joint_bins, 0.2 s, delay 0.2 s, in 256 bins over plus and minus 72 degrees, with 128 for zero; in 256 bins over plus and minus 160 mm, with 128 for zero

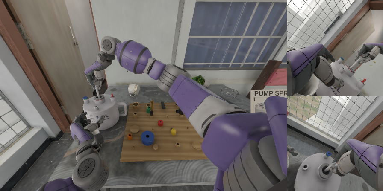R joints 123 45 -64 68 89 -75 -12, 669 -244 220, 0 4 -100, 83 56 2, 0, tips 15 35 124, 16 56 125, 6 44 67, -10 41 60. L joints 87 11 -83 106 -35 -75 158, 560 -159 148, 61 -78 -13, -79 -59 -19, 41, tips 15 -8 125, 15 -86 126, 6 -44 75, -10 -40 66. Torso joints 288. Base. Head -48 31. Camera 182 -67 443, 58 -64 -51, -74 -67 0

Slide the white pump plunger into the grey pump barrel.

127 128 128 129 128 129 128 1 128 128 128 128 128 128 128 128 128 128 128 128 128 128 128 128 128 128 128 109 128 128 128 128 128 128 128 128 128 128 128 128 128 128 128 128 128 128
